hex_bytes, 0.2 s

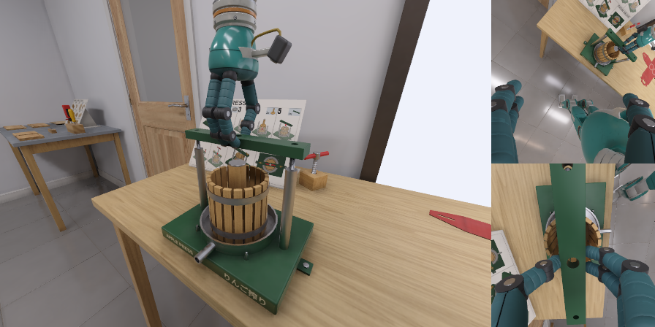R -14 63 296, 0 100 0, -56 0 -83, 26, tips 0 -22 145, 12 21 146, -12 21 146. L -401 -208 80, 33 88 35, 94 -33 -4, 126, tips 0 75 145, 12 -74 147, -12 -74 147. Base. Head 4 21. Camera 277, 0 36 93, 100 0 0

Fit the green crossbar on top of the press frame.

8027FE83E800800800E8F800800800800800800800800800800800800800800800000800800800800800800800800800800800800800800
